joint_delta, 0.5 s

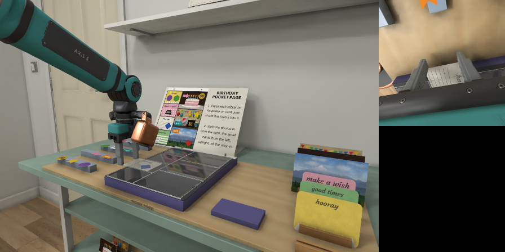R joints 9 0 114 0 65 97, 620 -89 45, 1 0 -100, 96 -28 1, 56. Camera -8 -464 288, 95 26 -19, 26 -97 0

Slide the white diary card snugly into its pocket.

R522498502500500478500
